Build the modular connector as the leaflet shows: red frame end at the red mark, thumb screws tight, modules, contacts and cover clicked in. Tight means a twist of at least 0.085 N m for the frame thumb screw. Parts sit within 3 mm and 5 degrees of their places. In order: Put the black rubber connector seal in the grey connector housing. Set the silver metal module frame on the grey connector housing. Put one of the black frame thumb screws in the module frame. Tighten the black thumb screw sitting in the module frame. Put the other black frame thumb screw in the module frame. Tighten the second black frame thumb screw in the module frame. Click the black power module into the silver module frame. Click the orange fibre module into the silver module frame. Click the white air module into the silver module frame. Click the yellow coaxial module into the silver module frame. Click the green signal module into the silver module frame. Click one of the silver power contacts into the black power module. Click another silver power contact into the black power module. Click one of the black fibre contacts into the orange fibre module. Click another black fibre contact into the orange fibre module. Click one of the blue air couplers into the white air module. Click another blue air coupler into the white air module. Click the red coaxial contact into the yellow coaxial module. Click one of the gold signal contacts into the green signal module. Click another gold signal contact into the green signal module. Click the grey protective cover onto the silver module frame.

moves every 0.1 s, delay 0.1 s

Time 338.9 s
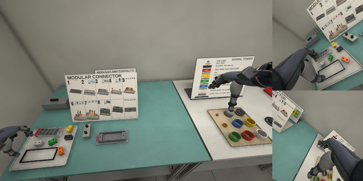C543 R582583328500600500489500599096t515488623i521606624m504606625r487607622l472604602e627515238 L378630301500600500510500401068t515494625i524412626m506412626r490460566l479461560e367532215 E494543

L494499504499499502500e497511495
L493499505499500502500e497513495
L493500506498501502500e496516496
L494500507497501502500e496517498
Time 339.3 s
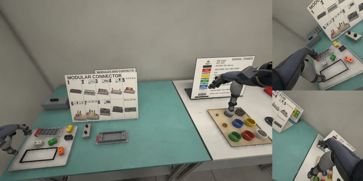C543 R582583328500600500489500599096t515488623i521606624m504606625r487607622l472604602e627515238 L375629303497600498510499401068t515494625i524412626m506412626r490460566l479461560e366537214 E494543

L497500508497502502500e496521500
L500499509496504501500e495523499
L505497510495507500500e495524502
L509496511495510498500e496523507
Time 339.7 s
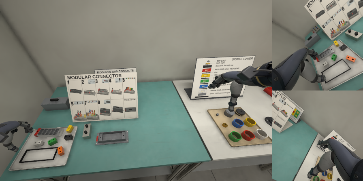C543 R582583328500600500489500599096t515488623i521606624m504606625r487607622l472604602e627515238 L375629306495600493504493400068t515494625i524412626m506412626r490460566l479461560e364547214 E494543

L514495512494513497500e496523511
L519491514494516497500e496522516
L524486515495519497500e497519519
L527482515496523496500
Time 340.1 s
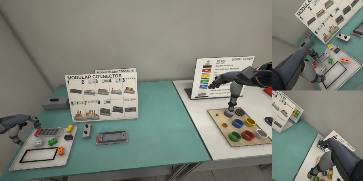C543 R582583328500600500489500599096t515488623i521606624m504606625r487607622l472604602e627515238 L383625312497599485481485403068t515494625i524412626m506412626r490460566l479461560e362556220 E494543

L528478515497525495500
Re500500501 L530474514499527495500e500509526
L530469512500529495500e499503527
L530464510502531495500e501500528
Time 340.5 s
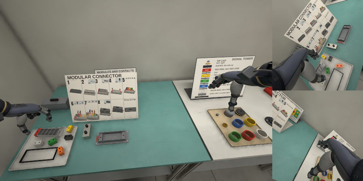C543 R582583328500600500489500599096t515488623i521606624m504606625r487607622l472604602e627515238 L395614318498599484444485419068t515494625i524412626m506412626r490460566l479461560e362560231 E494543

L529464508503530496500e502497526
Re499497501 L526464505503529496500e503493525
Re498498500 L523464503504528496500e503491523
Re500504499 L520465501505526497500e503490520
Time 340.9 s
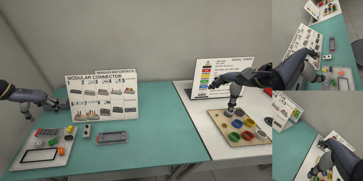C543 R582583328500600500489500599096t515488623i521606624m504606625r487607622l472604602e627514238 L407599320498599490413493450068t515494625i524412626m506412626r490460566l479461560e363558241 E494543

L517468500504523497500e504489517
L515471499504520498500e504490516
L512476498504517498500e503491511
L509481498503514498500e503491509
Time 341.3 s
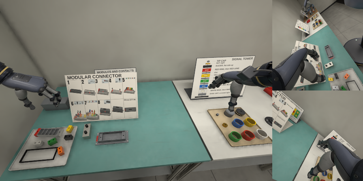C543 R582583328500600500489500599096t515488623i521606624m504606625r487607622l472604602e627515238 L413586320499600498402498479068t515494625i524412626m506412626r490460566l479461560e364553247 E494543

L506486498502510499500
L504491499501506499500
L502496500
hold
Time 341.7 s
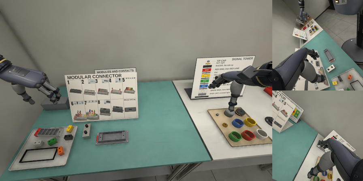C543 R582582328500600500489500599096t515488623i521606624m504606625r487607622l472604602e627515238 L415582320500600500401500489068t515494625i524412626m506412626r490460566l479461560e365551250 E494543

hold
L491514495500509500500
L481528491501519500500
L475539489500526500500
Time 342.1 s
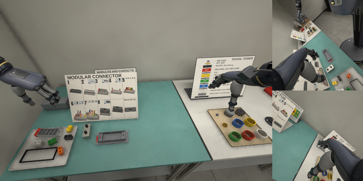C543 R582582328500600500489500599096t515488623i521606624m504606625r487607622l472604602e627515238 L411587318500600500400500503068t515494625i524412626m506412626r490460566l479461560e365553249 E494543

L472543488500529500500
L472545488500530500500e502508506
L473545488500530501500e502507507
L475546488500530501500e503508509
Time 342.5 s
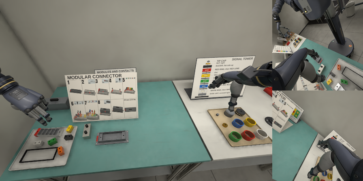C543 R582583328500600500489500599096t515488623i521606624m504606625r487607622l472604602e627515237 L400607313500600500411500545068t515494625i524412626m506412626r490460566l479461560e365557251 E494543

L475546488500530500500
L475546489500530500500
L475547489500530501500
L476547489500531501500
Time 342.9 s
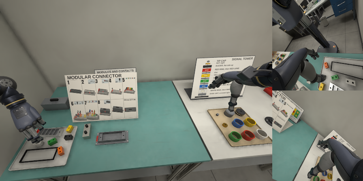C543 R582583328500600500489500599096t515488623i521606624m504606625r487607622l472604602e627515238 L389627308500600500439500579068t515494625i524412626m506412626r490460566l479461560e367562255 E494543

L476547489501531500500
L477547489501530500500e504510508
L479546490500528501500
L485539493500521501500
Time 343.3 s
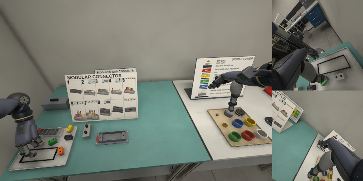C543 R582583328500600500489500599096t515488623i521606624m504606625r487607622l472604602e627515238 L379648303500600500479500598068t515494625i524412626m506412626r490460566l479461560e369568259 E494543

L491530496500512500500
L496518499501506500500
L499509500
hold
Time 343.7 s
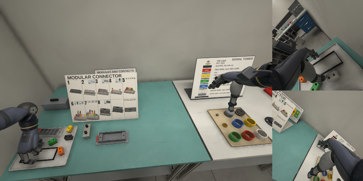C543 R582583328500600500489500599096t515488623i521606624m504606625r487607622l472604602e627515238 L377657302500600500491500600068t515494625i524412626m506412626r490460566l479461560e370571260 E494543

hold
L500500500500500500500
hold
L500501500
L500507499
L499514499
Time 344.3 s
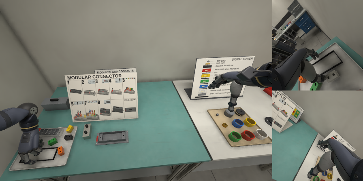C543 R582583328500600500489500599096t515488623i521606624m504606625r487607622l472604602e627515238 L377657302500600501491500600068t515494625i524412626m506412626r490460566l479461560e370572261 E494543

L499516500
L500513501
L500507500
hold
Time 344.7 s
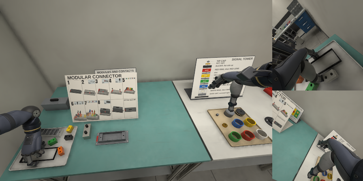C543 R582583328500600500489500599096t515488623i521606624m504606625r487607622l472604602e627515238 L376663302500600500491500600068t515494625i524412626m506412625r490460566l479461560e371574262 E494543

hold
Lm501500500
Lt500497499i500503499m501504500
Lt500490500i500509500m500505501
Lt500495500i500505500
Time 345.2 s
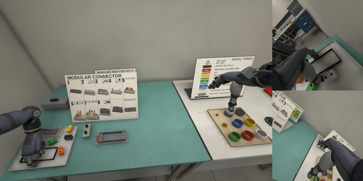C543 R582583328500600500489500599096t515488623i521606624m504606625r487607622l472604602e627515238 L376663302500600500491500600067t515494624i524413625m506412625r490460566l479461560e371574262 E494543

Lt500495500i500505500m500505500
L499503501t500501500i500500499m500505500
L499498501
L499492501t500492500i500504500m500504500l500500499
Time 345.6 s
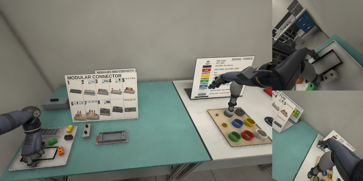C543 R582583328500600500489500599096t515488623i521606624m504606625r487607622l472604602e627515238 L376662302500600500491500600061t515491624i524418625m506414625r490460566l479461560e371574262 E494543

L500486501t502472496i499514499m500511498r500500498l500500498
L500483500t503457489i498522497m500518495r500500497l500500497
L501487499t504455486i498525495m499521494r500500497
L500494500i498526495m499522494r500500497l501500497
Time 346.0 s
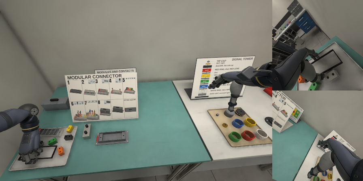C543 R582583328500600500489500599096t515488623i521606624m504606625r487607622l472604602e627515238 L376657302500600501491499600054t515487624i524419625m507418625r490460564l479461557e370571260 E494543

L500498500t504461489i498524496m499519495r500500497
Lt503468492i498519497m500515497r500500497l501499498
Lt502476495i499515498m500511498r500500497l500500498
Lt502483498i499512499m500507499l500500498
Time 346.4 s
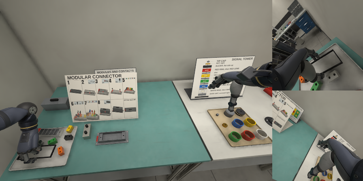C543 R582583328500600500489500599096t515488623i521606624m504606625r487607622l472604602e627515238 L376656302500600501491499600054t515487624i524419625m506418625r490460560l479460555e370571260 E494543

L502498500t501489499i499508500m500504500r500499497l500500498
L510488502t501492500i499507500m500503500l500499498
L521479506499500501500t501489499i499508499m500504499e500490503
L535479510t502483498i499510499m500507499r499498500l500499499e504493511
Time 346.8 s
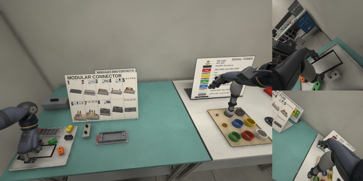C543 R582583328500600500489500599096t515488623i521606624m504606625r487607622l472604602e627515238 L379653303500600500491500600056t515489625i524419626m506418625r490459557l479460552e370569260 E494543

L547485512499499501500t502472495i499515498m500511498l500499500e509499519
L553489513499499501500t503464492i499519497m499515497e513501525
L554492514r500499499
L554494514499500501500t503467493
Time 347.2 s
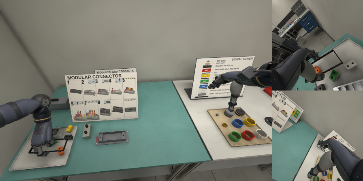C543 R582583328500600500489500599096t515488623i521606624m504606625r487607622l472604602e627515238 L399646308498600499490501600054t515488624i524419625m506419625r490458557l478459552e374569270 E494543

L554497513t503470494i498517497m500513497l500500499
L554498513499499500500t502473495i499515498m500511498
L553500514499499500500t502476496i499513498m500509498e528506531
L553502514499500501500t502479497i499512499m500508499e532505532
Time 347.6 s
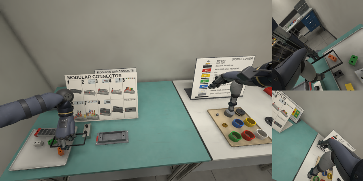C543 R582583328500600500489500599096t515488623i521606624m504606625r487607622l472604602e627515238 L422645314497600497489502599054t515488624i524419625m506419625r490457556l478458551e385572283 E494543

L554503514499500501500t502480498e534506530
L554505513499499501500t502481498m500507499
L553507513i499512499
L552510513t502478497m500508499
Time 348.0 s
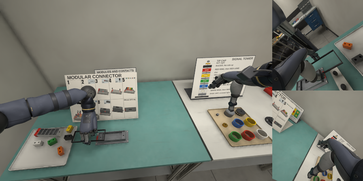C543 R582582328500600500489500599096t515488623i521606624m504606625r487607622l472604602e627515237 L445646320495600495488504599055t515489625i524419626m506418625r490457556l478459551e401576295 E494543

L550512513499500500500t502474496i499514498m499510498e545511520
L539514510499500501500t502473495i499515498m499511498e539509515
L525515506i499516498
L513511503
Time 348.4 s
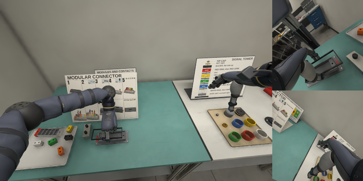C543 R582583328500600500489500599096t515488623i521606624m504606625r487607622l472604602e627515237 L464652325493600494488505599054t515488625i524419626m506419625r490457556l478458551e417581302 E494543

L505505502
Lt502475496i499515498m500510498
L500500500
Lt501477496i499514498
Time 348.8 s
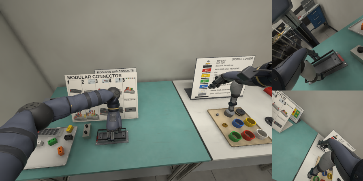C543 R582582328500600500489500599096t515488623i521606624m504606625r487607622l472604602e627515238 L467654326494600494488505599054t515488625i524419626m506418625r490457556l478458551e419582303 E494543

hold
Lt501478496m500509498
L500501499i499513498
L501503498499500499500t502476496
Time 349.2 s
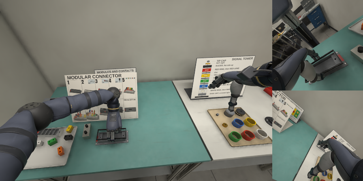C543 R582583328500600500489500599096t515488623i521606624m504606625r487607622l472604602e627515238 L467654326494600494488505599055t515489624i524420625m506419625r490457556l478458551e419582302 E494543

L501505498
L500504499
L499503499
L498501498501500500500
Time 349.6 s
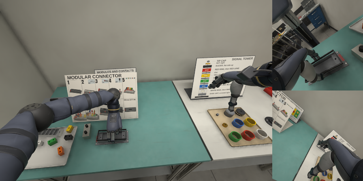C543 R582583328500600500489500599096t515488623i521606624m504606625r487607622l472604602e627515237 L467656325495600493488506599055t515489624i524420625m507419625r490457556l478459551e419583302 E494543

L498502497504500499500
L499504497507500498500
L500504498505500498500
L500503500
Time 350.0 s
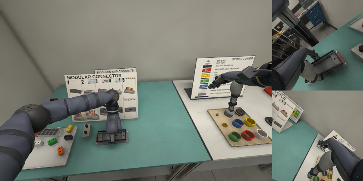C543 R582583328500600500489500599096t515488623i521606624m504606625r487607622l472604602e627515238 L467657324496600500488499599055t515489624i524420625m507419625r490457556l478458551e415583301 E494543

hold
hold
L500500500
hold
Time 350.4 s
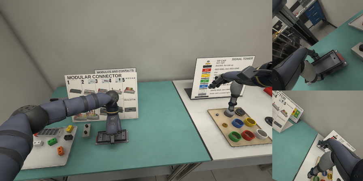C543 R582583328500600500489500599096t515488623i521606624m504606625r487607622l472604602e627515238 L467658325497600500488499599055t515489624i524420625m507419625r490457556l478459551e415583301 E494543

hold
L500501499501501501500
L500502499t503476496i498513498
L500505499501501501500
L500508499
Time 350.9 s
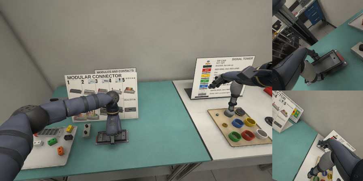C543 R582583328500600500489500599096t515488623i521606624m504606625r487607622l472604602e627515238 L467659324496600502489498599055t516489624i523420625m506419625r490457556l478459551e416584301 E494543

L500508499
L500507500
L500507499
hold
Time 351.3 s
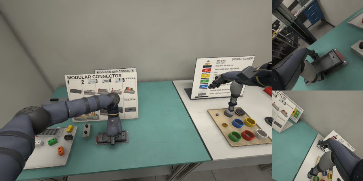C543 R582583328500600500489500599096t515488623i521606624m504606625r487607622l472604602e627515238 L467662325495600502490498599055t516489624i523420625m507419625r490457556l478459551e417585301 E494543

L500502500
Lt501476496
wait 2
Lt500481498i500510499m499506500
L499498499t500494500i500503500m500502500
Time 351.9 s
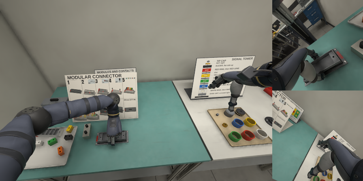C543 R582583328500600500489500599096t515488623i521606624m504606625r487607622l472604602e627515238 L467662325496600502490498599055t516489624i524420625m506419625r490457556l478459551e417585301 E494543

L499485499500499500500t500501500i500499500m500499500e494490501
L496471500500496500500t500502500i500498500m500498500e487483501
L484472501501485500500t500502500i500496500m500497500e472484493
L471481501501473499500t500505500i500494500m500495500r500501502l500501503
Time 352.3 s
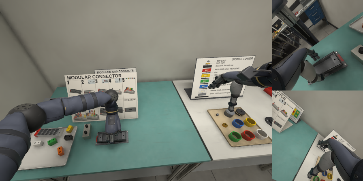C543 R582583328500600500489500599096t515488623i521606624m504606625r487607622l472604602e627515238 L464653324495600502480497598059t516491624i524417625m506417625r490457556l478458551e410580299 E494543

L463488502501467499500t500503500m500496500r500502506
L461492502501466499500r500501505l501502506
L462493503501466499500t499500500e457495468
L463494503501465499500r500500502l500500503e460494466
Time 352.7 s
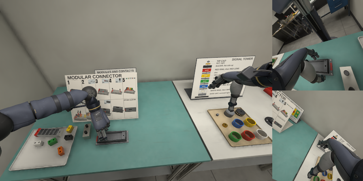C543 R582583328500600500489500599096t515488623i521606624m504606625r487607622l472604602e627515237 L448649325496600501435496576066t516494624i524413625m506413625r490459562l478461557e391578287 E494543

L464496502501465498500r500500502l500500502e463493464
L463497502501466499500r500500502e468493465
L462498502501466499500r500500502e471492464
L462499502501466499500l501500501
